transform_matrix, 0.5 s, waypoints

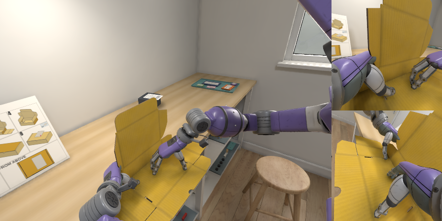R 537 -30 16, 0 2 -100, 70 71 2, 96, tips 15 -12 123, 21 105 124, 4 105 125, -13 107 122. L 620 84 37, 5 -69 -72, -93 23 -28, 52, tips 15 -13 124, 21 -80 125, 4 -81 125, -12 -81 122. Base. Camera 231 350 516, 56 -69 -45, -79 -62 -4
right matrix: -0.709 0.705 0.003 0.537 0.705 0.709 0.021 -0.030 0.013 0.017 -1.000 0.016; gripper: 0.096; thumb: 0.015 -0.012 0.123; index: 0.021 0.105 0.124; middle: 0.004 0.105 0.125; ring: -0.013 0.107 0.122
left matrix: -0.357 -0.933 0.049 0.620 -0.686 0.226 -0.691 0.084 0.634 -0.281 -0.721 0.037; gripper: 0.052; thumb: 0.015 -0.013 0.124; index: 0.021 -0.080 0.125; middle: 0.004 -0.081 0.125; ring: -0.012 -0.081 0.122
base: 0.000 0.000 0.000

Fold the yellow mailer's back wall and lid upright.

right matrix: -0.708 0.705 -0.030 0.536 0.705 0.709 0.000 -0.031 0.021 -0.021 -1.000 0.008; index: 0.021 0.106 0.124; middle: 0.004 0.109 0.126
left matrix: -0.392 -0.916 0.092 0.616 -0.727 0.247 -0.641 0.075 0.564 -0.318 -0.762 0.031; thumb: 0.015 -0.012 0.124
